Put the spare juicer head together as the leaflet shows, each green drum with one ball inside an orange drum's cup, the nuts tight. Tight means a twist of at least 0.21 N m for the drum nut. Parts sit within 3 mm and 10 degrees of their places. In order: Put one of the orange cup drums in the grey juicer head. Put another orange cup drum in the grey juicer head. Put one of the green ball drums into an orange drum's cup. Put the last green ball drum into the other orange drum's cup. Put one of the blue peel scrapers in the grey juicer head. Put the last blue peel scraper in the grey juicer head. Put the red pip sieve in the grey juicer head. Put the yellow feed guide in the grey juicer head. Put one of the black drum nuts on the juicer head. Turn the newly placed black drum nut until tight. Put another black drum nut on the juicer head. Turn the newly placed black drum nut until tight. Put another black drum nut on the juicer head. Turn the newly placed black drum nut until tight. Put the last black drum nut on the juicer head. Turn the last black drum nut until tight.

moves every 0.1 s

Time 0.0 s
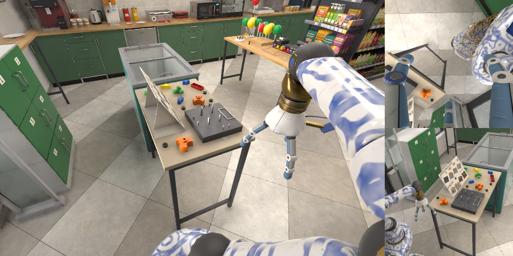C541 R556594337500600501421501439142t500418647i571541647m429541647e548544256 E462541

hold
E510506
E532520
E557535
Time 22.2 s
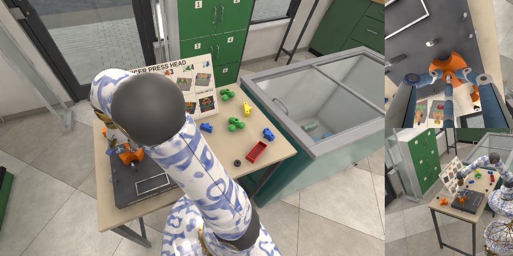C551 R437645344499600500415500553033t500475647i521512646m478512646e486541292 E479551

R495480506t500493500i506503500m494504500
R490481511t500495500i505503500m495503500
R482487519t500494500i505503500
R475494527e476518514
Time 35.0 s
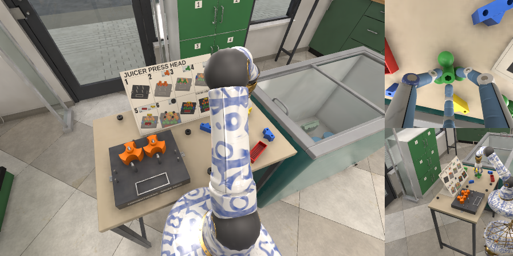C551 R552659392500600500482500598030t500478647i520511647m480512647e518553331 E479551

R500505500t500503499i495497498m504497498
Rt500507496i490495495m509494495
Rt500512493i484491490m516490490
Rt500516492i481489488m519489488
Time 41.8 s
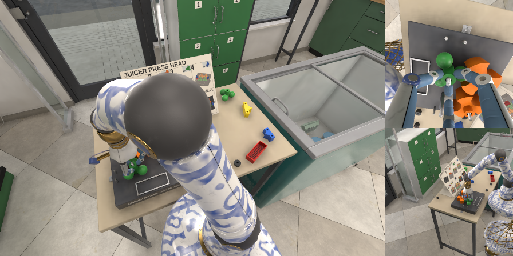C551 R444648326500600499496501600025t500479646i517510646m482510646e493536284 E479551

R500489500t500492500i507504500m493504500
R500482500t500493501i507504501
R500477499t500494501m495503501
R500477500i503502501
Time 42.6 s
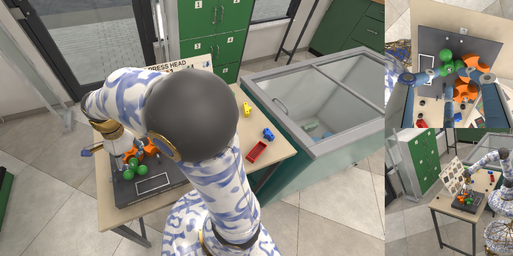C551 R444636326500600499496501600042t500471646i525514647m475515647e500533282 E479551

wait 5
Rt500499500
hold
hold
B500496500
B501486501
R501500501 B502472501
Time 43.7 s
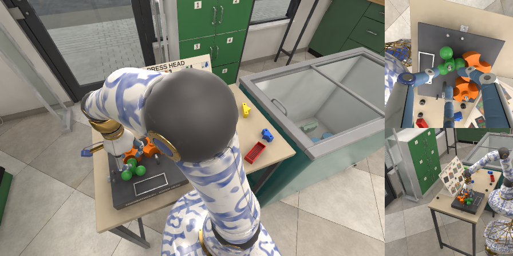C551 R444637326500600499496501600043t500470646i525514647m475515647e500533283 E479551

B503459502
B503451502
B503450502
B503455502
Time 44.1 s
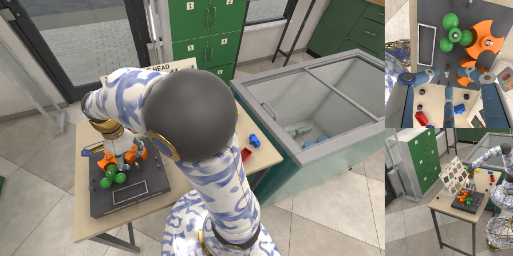C551 R444637326500600499496501600043t500470646i525514647m475515647e497534281 E479551

B502465502
B501480501
hold
hold
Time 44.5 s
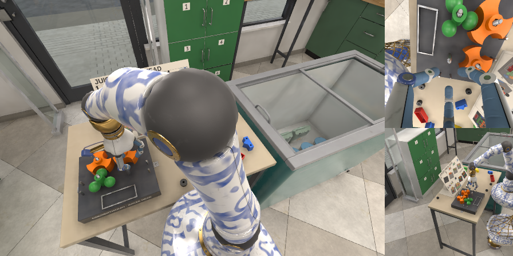C551 R444637326500600499496501600043t500470646i525514647m475515647e499534282 E479551

hold
hold
hold
hold
R501496501t500498500i503502500m498501500
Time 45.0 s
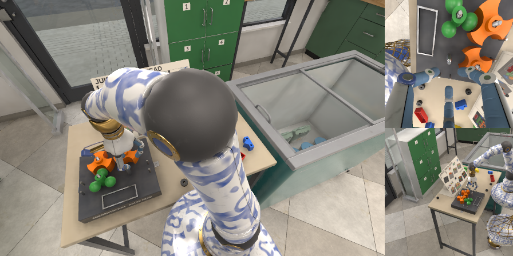C551 R444637326500600499496501600043t500470646i525514647m475515647e499534282 E479551

R504493502
R510490505500499500500
R517487509500498500500
R526485517500497500500
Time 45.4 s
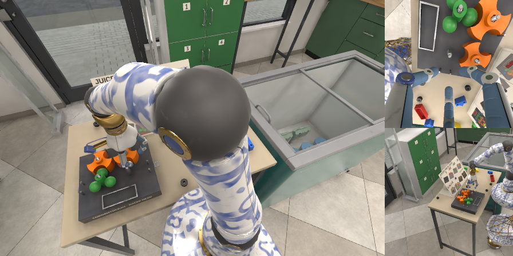C551 R448633328500600499494501600047t500468646i528516647m473516647e503532282 E479551

R536484524500495500500
R544483531500494500500
R549481536500494500500
R550481539500493499500
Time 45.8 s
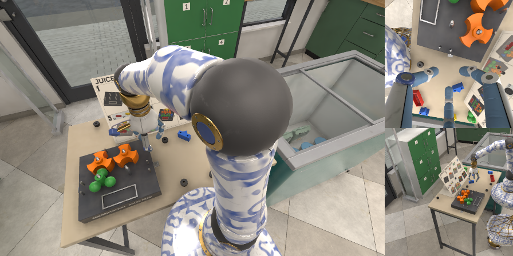C551 R465626341499600499487500599048t500468646i528516647m473516647e512531283 E479551

R550482542501493499500
R548483545501493499500
R546483547501493499500
R543484549501493499500
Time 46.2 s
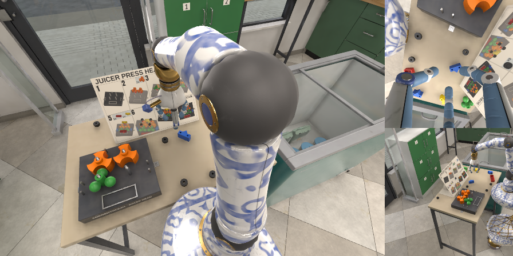C551 R485618359499600500476500597048t500468646i528516647m473516647e513531287 E479551

R540486550501493499500
R537488552501493500500
R535491553501493500500
R533495555501492499500
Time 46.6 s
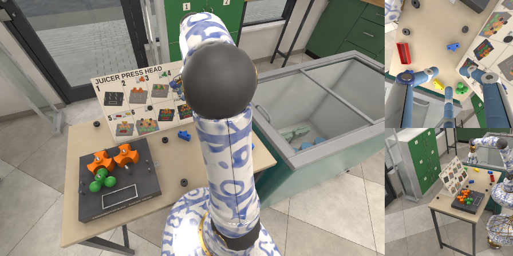C551 R501613381499600500467499594048t500468646i528516647m473516647e507536301 E479551

R530499556501492499500e489526551
R528504559501493499500
R525510561501493500500
R523518561502493500500
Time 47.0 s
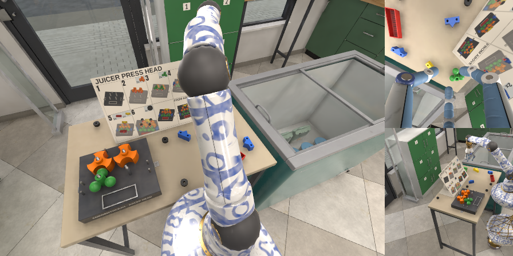C551 R514614405500600500457500590048t500468646i528516647m473516647e506549324 E479551

R519527560502493500500
R515539555502493500500
R512549549501494500500
R507553537501496500500
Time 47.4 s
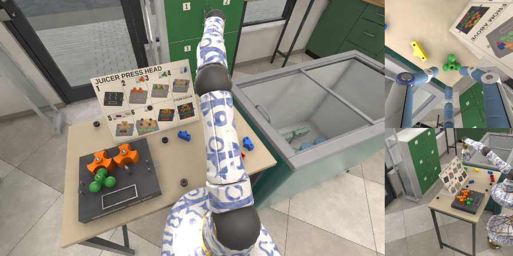C551 R521629428500600501448499586048t500468646i528516647m473516647e515573346 E479551

R504555526
R500548516502499500500
R500540508
R499526503
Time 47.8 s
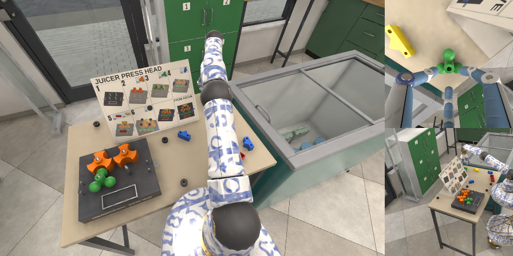C551 R523649435500600501447499585048t500468646i528516647m473516647e517588353 E479551

R499513501
R499504501
hold
hold
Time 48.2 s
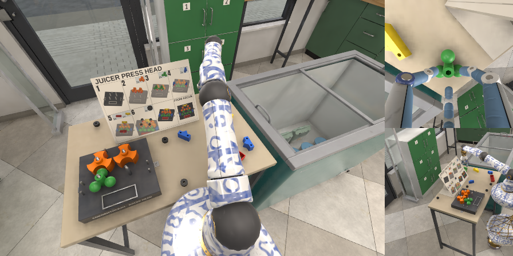C551 R522653436500600502447498585048t500468646i528516647m473516647e517588353 E479551

hold
hold
R500503501
R500506501
R500510501
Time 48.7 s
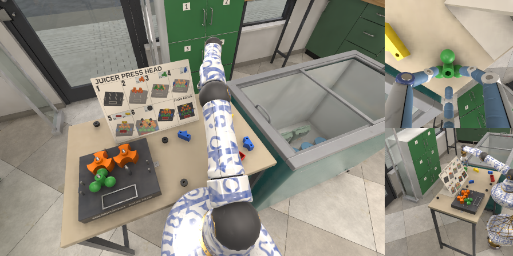C551 R522654436500600502447498585048t500468646i528516647m473516647e517589353 E479551

R500511500t500502500i498499500m503498500
R500512500t500508500i493496500m508496500
R500510500t500512500i490494500m511494500
R500507500t500512500i490494500m511494500
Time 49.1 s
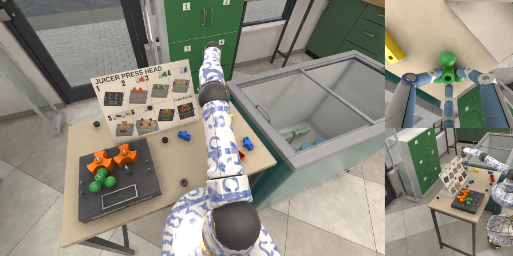C551 R522659436500600502447498585035t500475647i523513647m478513647e516590354 E479551

R500504500501500500500t500507500i490494500m505497500
Rt500498500i495497500m500499500
Rt500504498i495497498m506496497
Rt500511495i489494493m515491492
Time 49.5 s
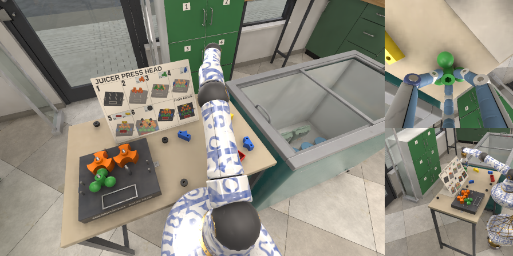C551 R522660436500600503447498585024t500479647i516509647m482510647e516589353 E479551

Rt500518492i482490488m522488487
Rt500518491i480489487m522487486
Rm521486487
Rm519486488
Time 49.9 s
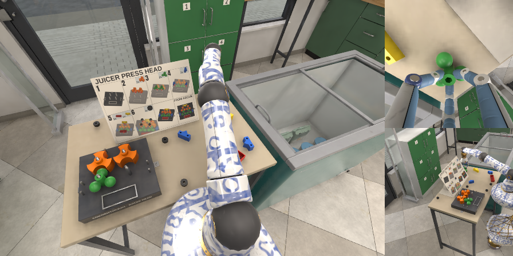C551 R522660436500600503447498585021t500481646i516508646m485510646e516589353 E479551

Ri480491488
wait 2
R500489500
R500476500
R500461498m519485488
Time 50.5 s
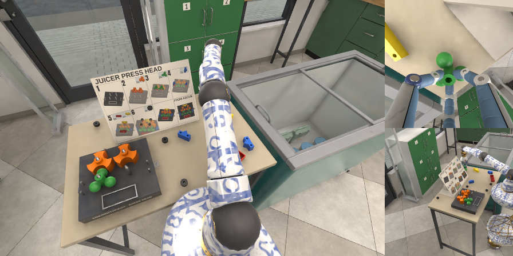C551 R522654436500600503447498585021t500481646i516508646m485510646e516588353 E479551

R500451495
R498445489500501500500
R496444481499502500500
R492444468499504500500e482449472
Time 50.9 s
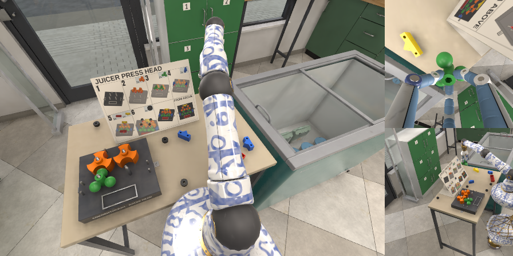C551 R521634432500600503448497585021t500481646i516508646m485510646e516578349 E479551

R488446457499505500500m518484488e475440459
R483452446500506500500
R480461440499507500500
R476471436499507500500
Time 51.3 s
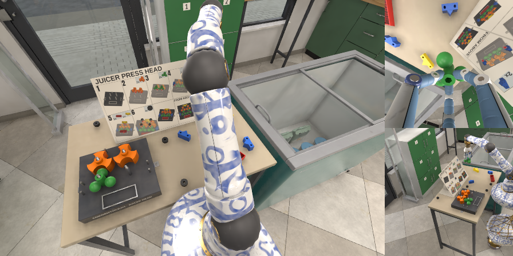C551 R515614411500600503455497589021t500481646i515508645m484509646e507552328 E479551

R473480437498507500500
R471487438498508500500
R468493440498508500500
R465498442498508500500
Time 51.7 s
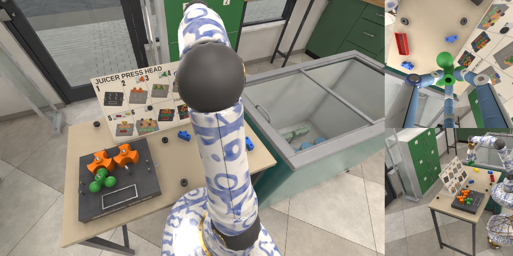C551 R501608383500600502466498594021t500481646i515508645m484509646e506537303 E479551

R463502443498508499500
R460505445498508499500
R458508447499507500500
R455510449499507500500
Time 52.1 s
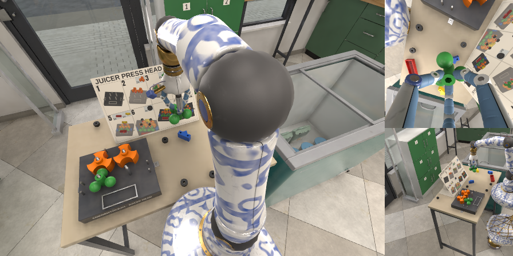C551 R484610360501600502476499597021t500481646i515508645m484509646e513531287 E479551

R453512451499508500500
R450513452498508500500
R448514455499507500500
R447515457499507500500
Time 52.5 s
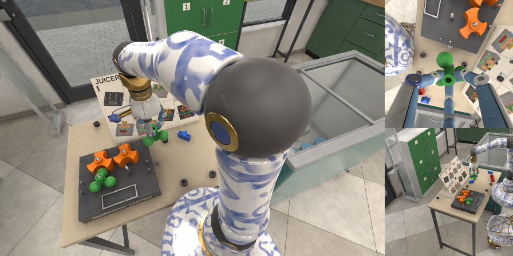C551 R466615343502600500485500599021t500481646i515508645m484509646e515530282 E479551

R447515460499507500500
R451515465499506500500
R457515471499505501500i481491489m518483488
R466514479499504501500
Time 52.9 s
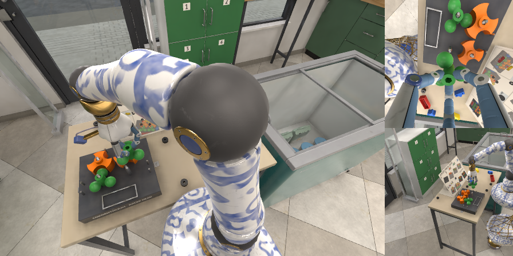C551 R445622326503600499495501600021t500481646i515509645m484509646e506532281 E479551

R476514486500503501500e481505498
R486513493
R494511496
R499508499
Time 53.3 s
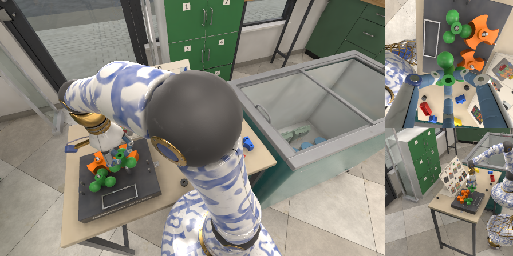C551 R440627323502600499497501600021t500481646i515509645m483508646e500533281 E479551

R499507500
Rm520486488
hold
Ri483489490
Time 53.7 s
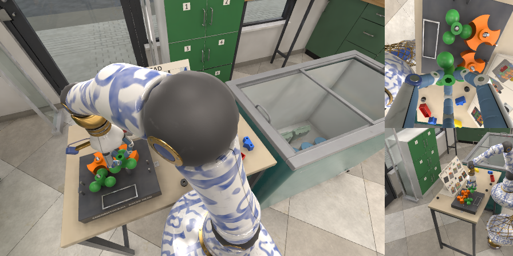C551 R439629323502600499497501600021t500481646i515509645m483508646e499533281 E479551

hold
hold
R500502501500496498500
R499504501500493496500
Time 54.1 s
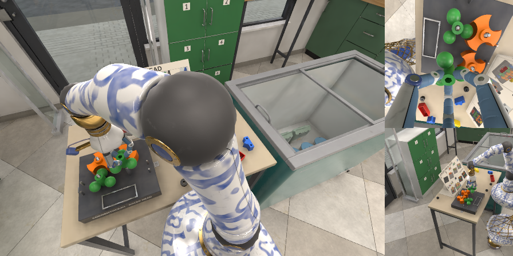C551 R439629324504600499494501600021t500481646i515508645m484508646e499534281 E479551

R499506500500495497500
R500508500
R500509500
R500510500
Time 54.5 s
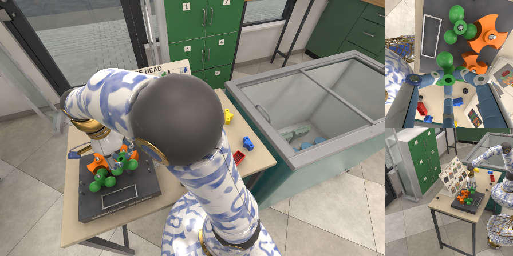C551 R439633324506600500491501600021t500481646i515508645m484508646e496535282 E479551

R500512500
R500514500
R500516500
R500518500
